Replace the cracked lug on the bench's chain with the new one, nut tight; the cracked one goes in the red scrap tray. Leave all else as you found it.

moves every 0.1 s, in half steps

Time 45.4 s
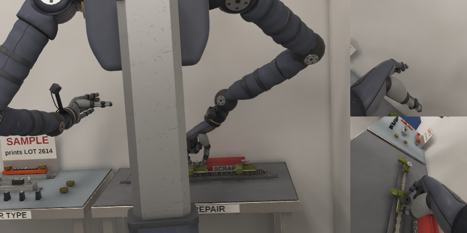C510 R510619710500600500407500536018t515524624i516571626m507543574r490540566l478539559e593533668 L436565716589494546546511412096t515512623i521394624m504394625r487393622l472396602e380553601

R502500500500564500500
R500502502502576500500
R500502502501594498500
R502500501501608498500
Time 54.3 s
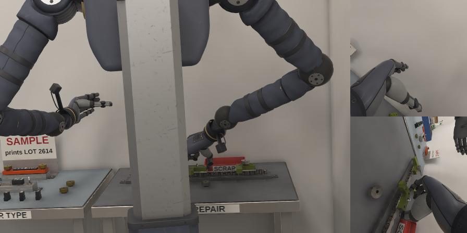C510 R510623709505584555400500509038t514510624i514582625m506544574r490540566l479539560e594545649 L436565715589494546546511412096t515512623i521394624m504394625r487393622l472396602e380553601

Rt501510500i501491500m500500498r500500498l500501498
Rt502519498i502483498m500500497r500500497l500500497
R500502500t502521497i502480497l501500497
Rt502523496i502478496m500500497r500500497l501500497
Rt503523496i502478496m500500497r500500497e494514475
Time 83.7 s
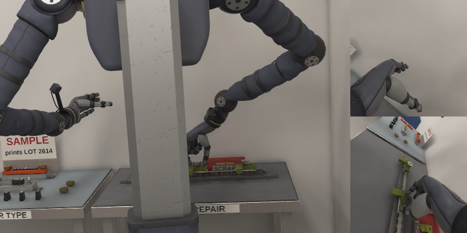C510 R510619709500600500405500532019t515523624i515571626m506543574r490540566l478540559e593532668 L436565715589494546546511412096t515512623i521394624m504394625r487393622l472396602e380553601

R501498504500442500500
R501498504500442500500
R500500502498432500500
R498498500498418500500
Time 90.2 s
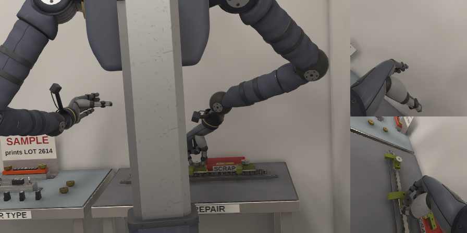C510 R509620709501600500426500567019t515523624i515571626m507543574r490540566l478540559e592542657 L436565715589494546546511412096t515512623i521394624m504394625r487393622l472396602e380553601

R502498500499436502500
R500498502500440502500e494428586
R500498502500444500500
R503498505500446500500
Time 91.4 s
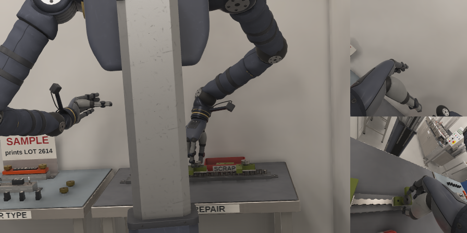C510 R510619709499600500446500416020t515523624i515571626m506544574r490540566l479539560e570530689 L436565716589494546546511412096t515512623i521394624m504394625r487393622l472396602e380553601

R500498502500392498500
R500500500501398498500e421490532
R500500502501436498500
hold
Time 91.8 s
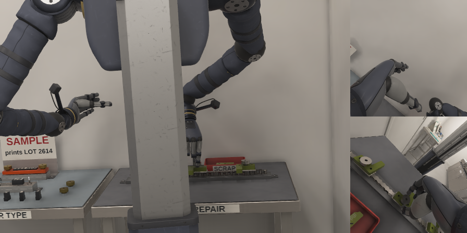C510 R509619709499600499513500401020t515523624i515571626m506544574r490540566l479539560e555529695 L436565715589494546546511412096t515512623i521394624m504394625r487393622l472396602e380553601

hold
Rt500504500i500495500
Rt500505500i500494500
Ri500494499
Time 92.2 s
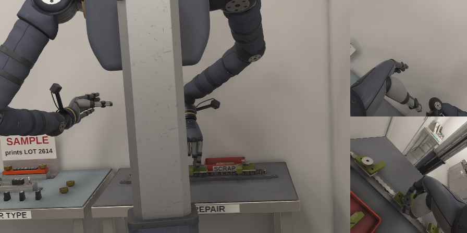C510 R510619709500600500512500401014t515526624i515567626m506544574r490540566l479539560e555529695 L437565715589494546546511412096t515512623i521394624m504394625r487393622l472396602e380553601

Rt500504500i500496499
Rt500501500i500498499
Rt501506498i501491498m500500499r500500499l500500499
Rt501513496i502484495m500500497r500500497l500500497
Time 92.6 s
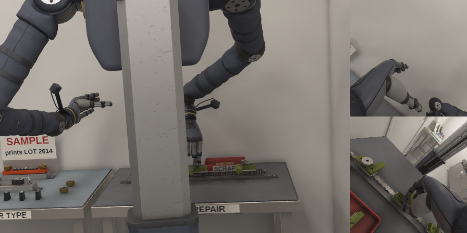C510 R510619709500600500512500401012t515528624i516565625m506544574r490540566l479539559e555529695 L436565715589494546546511412096t515512623i521394624m504394625r487393622l472396602e380553601

Rt502519494i503479493l501500497
R500498500500506500500m500500497r500500497
R500498500500544500500m500500497r500500497l501501497
R500500500500586500500m500500497
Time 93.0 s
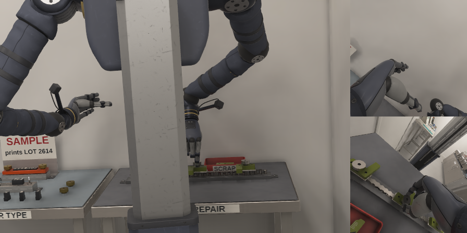C510 R510619709500600500498500400011t515528624i516564625m506544570r490540562l479539556e558529694 L436565715589494546546511412096t515512623i521394624m504394625r487393622l472396602e380553601

R500500500500604500500m500500497r500500497e581504470
R502500500500606500500m500500497r500500497l500500498
R502500500500606502500
R502500500502606501500m500500497r500501497l500500498e586496448
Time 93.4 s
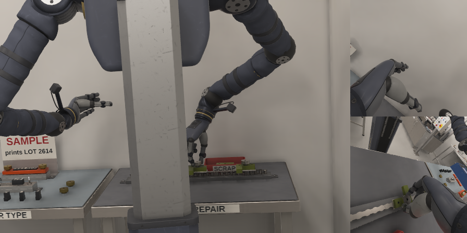C510 R510619709500600500420500440011t515528624i516564625m506544567r490540559l479540553e576531686 L436565715589494546546511412096t515512623i521394624m504394625r487393622l472396602e379553601

R502500500502602500500
R502500500500596500500m500500497l500501499
R502500500500580502500e545484473
R502500500502564501500m500501498r499501499l500501499
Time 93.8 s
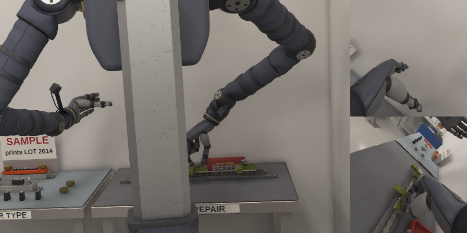C510 R510619710500600500400500502011t515528624i516564625m506544564r490541557l479541552e589528677 L436565715589494546546511412096t515512623i521394624m504394625r487393622l472396602e380553601

R502500500502554500500e524496480
R501500498500552500500
R499500496500554500500i503482494r500502499l500501499
R499500496500556500500
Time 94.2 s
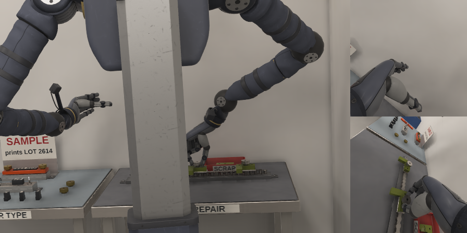C510 R510619709500600500407501537011t514528624i516564625m506545563r490542556l478541551e593530671 L436565716589494546546511412096t515512623i521394624m504394625r487393622l472396602e380553601

R500500498500558502500
R500500498500562500500
R497500497500580498500
R498500499500600498500
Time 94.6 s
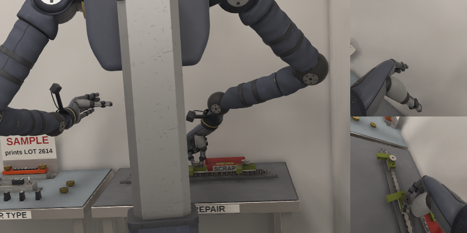C510 R510619710500600499445501583011t513528624i516564625m506545563r490543556l478542550e592544654 L437565716589494545546511412096t515512623i521394624m504394625r487393622l472396602e380553601

R500500498502608500500
R498500499502608500500e409580430
R498500499500608498500t505518495
R498500499500608498500e380560466
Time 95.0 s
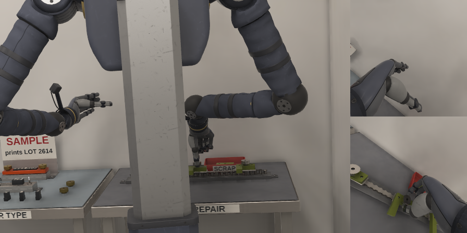C510 R510619710499600500523500597011t515528624i517564625m506545563r490543556l478542550e573561638 L437565715589494546546511412096t515512623i521394624m504394625r487393622l472396602e380553601

R498500499500610498500
R496500499500602498500t503514496i501487496
R495500497499566496500t500505499i500496499
R496500499498528499500t499500500i500501500
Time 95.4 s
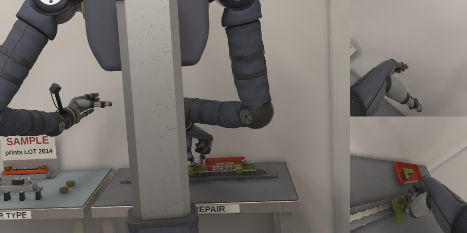C510 R510619709500600501575500567012t515528624i516565625m506545563r490543556l478542550e550569635 L436565715589494546546511412096t515512623i521394624m504394625r487393622l472396602e380553601

Rt500498500i501502500
Rt501497500i501503500
Rt501497500
R498500499500500498500i500502500
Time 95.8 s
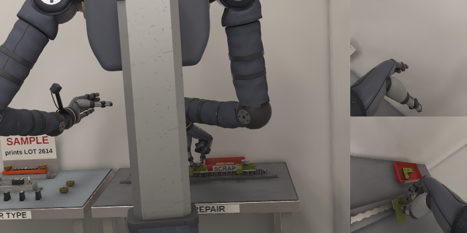C510 R510619709500600500575500566017t515524624i517568625m506545563r490543556l478542550e548569635 L437565715589494546546511412096t515512623i521394624m504394625r487393622l472396602e380553601

Ri499502500m500499504r500498504l500498503
Ri499502500m500499506l500499503
R500500500500492500500i499502500r500498507l501498506e514498505
R500500500500454500500m500500506r500499505l501499503e561490504
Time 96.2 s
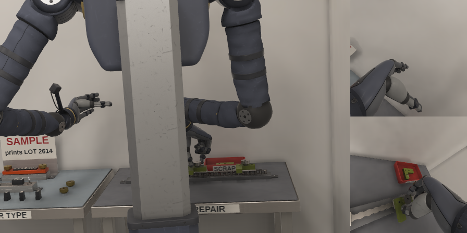C510 R509619710500600500571500571019t515523624i516570625m506544568r490541561l478540555e549569636 L436565715589494546546511412096t515512623i521394624m504394625r487393622l472396602e380553601

R502500500500414500500i499501500m500500506r500499504
R502500500498396500500r500500502l500500502
R502500500499390502500r500500502e624448527
R500500500500390502500r500500502
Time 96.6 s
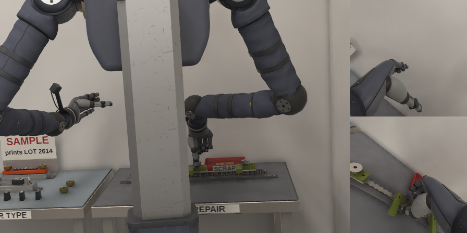C510 R510620709501600500500500600019t515523624i515571625m506544573r490540564l478540557e573561639 L437565715589494546546512412096t515512623i521394624m504394625r487393622l472396602e380553601

R500500498500392502500m500500501r500500502l500500502e605424557
R500498498499390502500
R502498500499394502500
R502498501499412502500
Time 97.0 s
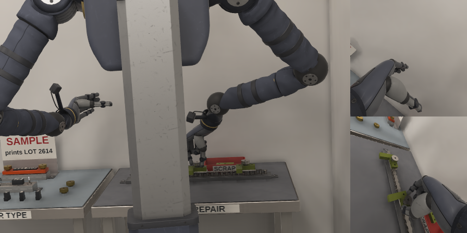C510 R509620709501600500428501570019t515523624i515571625m506543574r490540566l478540559e591544654 L436565715589494546546511412096t515512623i521394624m504394625r487393622l472396602e380553601

R502498501499428502500
R500498502499436502500
R500498502500442502500
R503498503500446502500
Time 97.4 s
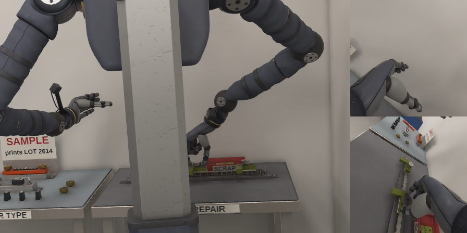C510 R510620709500600500404500530019t515523624i515571625m506543574r490540566l478540559e593530671 L436565715589494546546511412096t515512623i521394624m504394625r487393622l472396602e380553601

R503500503500448500500
R501498504500448500500
R500498500498440500500e478516510
R498498499498422500500
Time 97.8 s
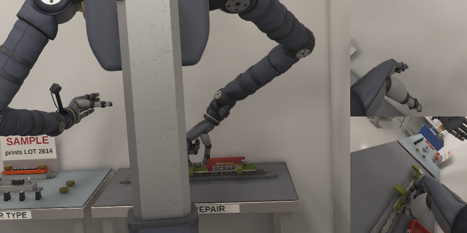C510 R510620709500600500401500486019t515523624i515571625m506543574r490540566l478540559e588527678 L436565715589494546546511412096t515512623i521394624m504394625r487393622l472396602e380553601

R498500499500408500500
R499498502500398500500
R499500502500392500500
R498500500500392500500e412498551
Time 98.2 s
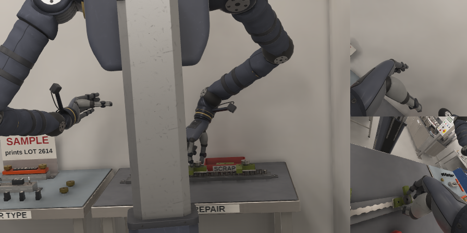C510 R510619709499600500432500427019t515523624i515571625m506543574r490540566l478540559e574531686 L436565716589494546546511412096t515512623i521394624m504394625r487393622l472396602e380553601

R500500500500392498500
R500500502501392498500
R500500502501402498500e425488531
R502498501501442498500
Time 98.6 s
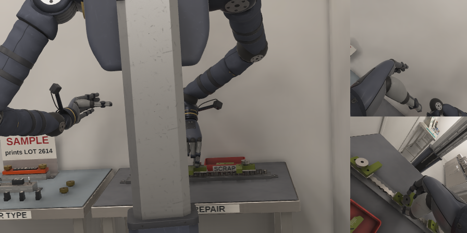C510 R509619709499600500509500400019t515523624i515571625m506543574r490540566l478540559e557529695 L436565715589494546546511412096t515512623i521394624m504394625r487393622l472396602e380553601

R502500501501480498500
hold
Rt500504500i500495500
hold
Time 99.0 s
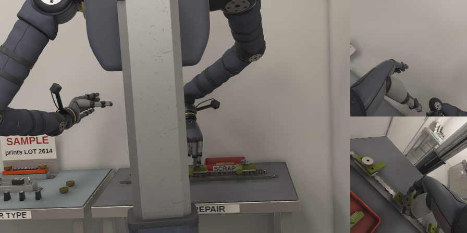C510 R510619709500600500513500401018t515524624i515570625m506543574r490540566l478540559e555528695 L437565715589494546546511412096t515512623i521394624m504394625r487393622l472396602e380553601

Rt500504500i500495500
Rt500504500i500495500
Rt501504499i501495499
Rt501511497i502488496m500500497r500500497l501500498
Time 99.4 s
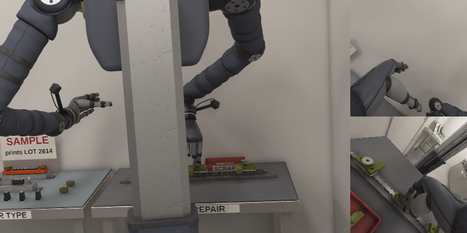C510 R510619709500600500513500401013t515527624i515566626m506544574r490540566l478540559e555528695 L436565715589494546546511412096t515512623i521394624m504394625r487393622l472396602e380553601

Rt502518494i503481493
Rt501519494m500500497r500500497l501501497
R500498502500510500500t502519494i502482494m500500497r500500497
R500498500500550500500m500500497r500500497l500500498
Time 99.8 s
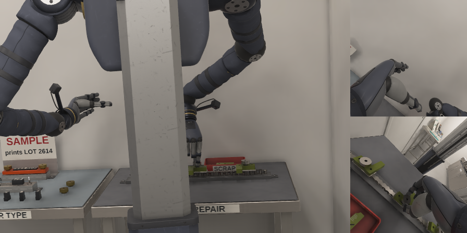C510 R509620709500600500510500400011t515529624i516565625m506544571r490540563l479540556e555529695 L436565715589494546546511412096t515512623i521394624m504394625r487393622l472396602e380553601

R502500500500588500500m500500497r500500497l500500498
R502500500500604500500t502512497i502488497m500500497r500500497l500500498e581504468
R502498500500608502500t502514496i502486496m500500497l500501498
R502498500500608502500t503517495i503484495m500500497r500501497l500501498
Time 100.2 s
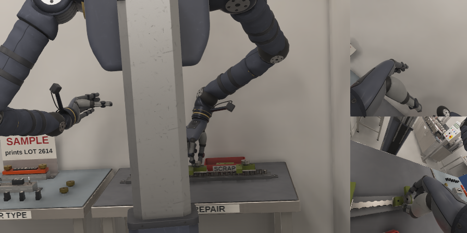C510 R510620709500600500432500426011t514528624i515565625m506544566r490540559l478541553e571530688 L437565716589494545546511412096t515512623i521394624m504394625r487393622l472396602e380553601

R500500500500606500500t503518495i503481494m500500497l500501498e583496451
R500500500500600500500m500500497l500501498
R502500500502594501500m500501498r500501499
R502500500502580501500e545482473
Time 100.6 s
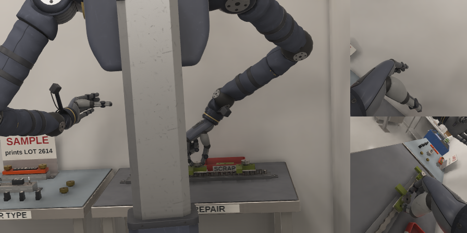C510 R510620710501600500401501483011t514529624i516564625m506544563r490541557l478542551e587529678 L436565715589494545546511412096t515512623i521394624m504394625r487393622l472396602e379553601

R501500498500562502500
R500500498500554502500r499501499e522494482
R500500498500550500500
R499500496500552500500
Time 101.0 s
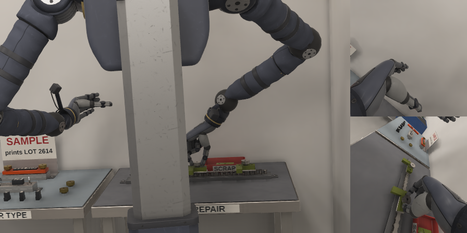C510 R510620709500600500405500531011t514528624i516564625m506545563r490542556l478542551e592527674 L436565716589494546546511412096t515512623i521394624m504394625r487393622l472396602e380553601

R498500499500556500500
R500500498500560500500t505519494r500501500
R500500498502564500500
R498500499502580500500
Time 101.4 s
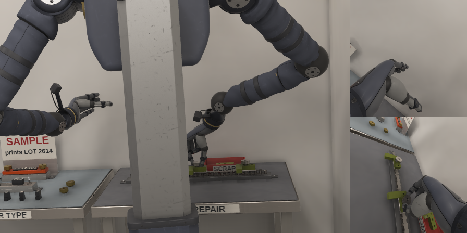C510 R510620709500600500430500571011t514528624i516564625m506545563r490543556l478542551e593539659 L437565716589494545546511412096t515512623i521394624m504394625r487393622l472396602e380553601

R498500499500598500500
R500500498500608500500
R500500500501610498500e409580432
R498500500501608498500
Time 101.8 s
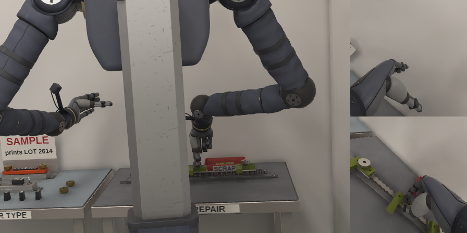C510 R510620710499600500493500600011t515528624i516564625m506545563r490543556l478542551e579558641 L437565715589494545546511412096t515512623i521394624m504394625r487393622l472396602e380553601

R498500499500608498500
R498500499500608498500e372548480
R498500499500602498500t503514496i502487496
R498500499498566499500t501505499i500495499
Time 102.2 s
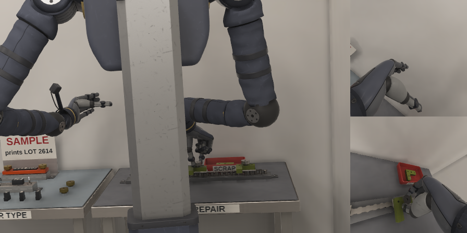C510 R510620709499600501571500570011t514528624i516564625m506545563r490543556l478542551e554568635 L436565715589494546546511412096t515512623i521394624m504394625r487393622l472396602e380553601

R498500499498528499500t500499500i500501500
Rt500498500i500502500
Rt500497500i500503500
Rt500496500i500503500
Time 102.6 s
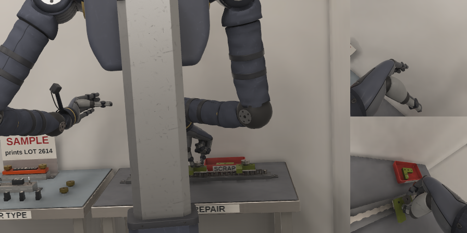C510 R510620709500600500575500566016t514525624i515567625m506545563r490543556l478542551e549569636 L437565715589494546546511412096t515512623i521394624m504394625r487393622l472396602e380553601

hold
R498500500500492500500t501498500i500502500m500499504r500500503l500500502
R499500502500454500500i500502500m500500506r500500504l501498505
R502500500500414500500m500500506r500499504l501497505e602476506
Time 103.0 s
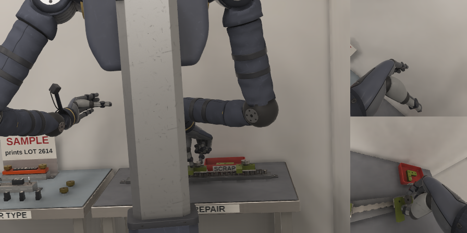C510 R509620710500600500557500582019t515523624i515570626m506544567r490543559l478541554e554568636 L436565715589494546546511412096t515512623i521394624m504394625r487393622l472396602e380553601

R503500497500396500500m500500506r500496505l501498505
R502500500500392500500m500499505r500497504l500500503e625448529
R500500500499390502500r500498503l500500502
R498500500499390502500m500500502r500500502l500500502
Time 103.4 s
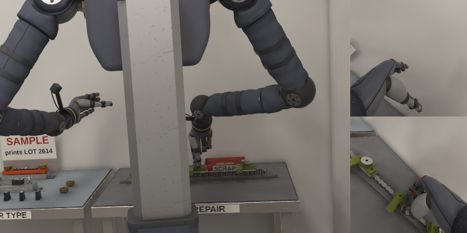C510 R510620709501600500479500598019t515523624i515571626m506543573r490539564l478540558e579557642 L437565715589494546546511412096t515512623i521394624m504394625r487393622l472396602e380553601

R498498499499392502500r500500502
R500498498499394502500m500500501e564410591
R502498501500412502500r500501501
R505498503500430502500
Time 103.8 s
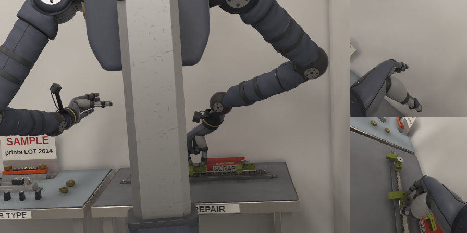C510 R509620709501600500420501560019t515523624i515571626m507543574r490540566l478540559e593540659 L437565715589494546546511412096t515512623i521394624m504394625r487393622l472396602e380553601

R502498500499436502500
R500498502499440502500
R503498503498446500500
R503500503500450500500
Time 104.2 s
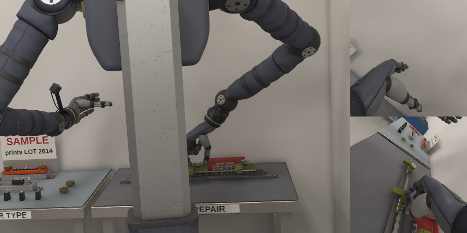C510 R510620709501600500402500520019t515523624i515571626m507543574r490540566l478540559e592526676 L436565715589494546546511412096t515512623i521394624m504394625r487393622l472396602e380553601

R501500504500450500500
R500498500498444500500e480516509
R498498499498426500500
R500500498500408500500
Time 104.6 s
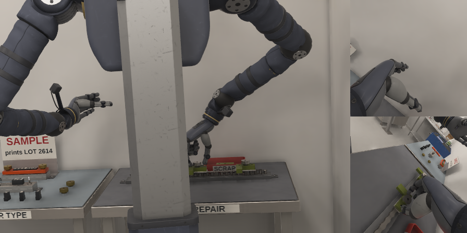C510 R510620709500600500404500470019t515523624i515571626m507543574r490540566l478540559e586528680 L437565715589494546546511412096t515512623i521394624m504394625r487393622l472396602e380553601

R499498502500398500500
R497500503500394500500
R498500500500392500500e411500549
R500500500500390498500
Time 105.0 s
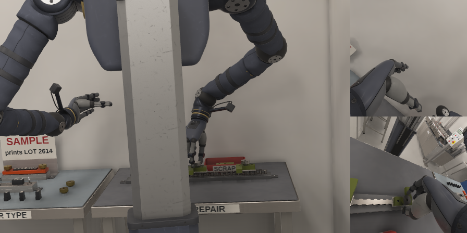C510 R509620709499600500446499416019t515523624i515571626m507543574r490540566l478540559e570530689 L436565716589494546546511412096t515512623i521394624m504394625r487393622l472396602e380553601

R502498501501390498500
R502500501501400498500e423490531
R500500502501438498500
R500500502501478498500
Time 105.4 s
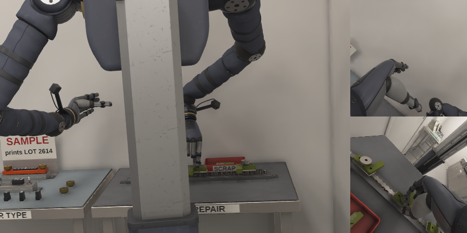C510 R509619709499600500512500401019t515523624i515571626m507543574r490540566l478540559e555528695 L436565715589494546546511412096t515512623i521394624m504394625r487393622l472396602e380553601

hold
Rt500503501i499495500
Rt500504501i500495500
Rt500504500i500494500
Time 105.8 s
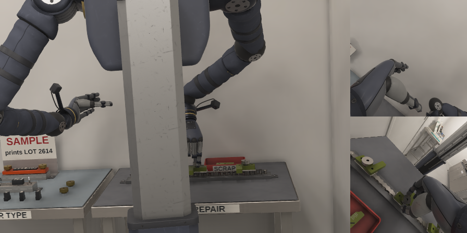C510 R510620709500600500513500401015t515526625i515567626m507543574r490540566l478540559e555528695 L437565715589494546546511412096t515512623i521394624m504394625r487393622l472396602e380553601

Rt500503500i500498500
Rt501507498i501493498
Rt501513496i502486496m500500497r500500497l501500498
Rt502520494i503480493
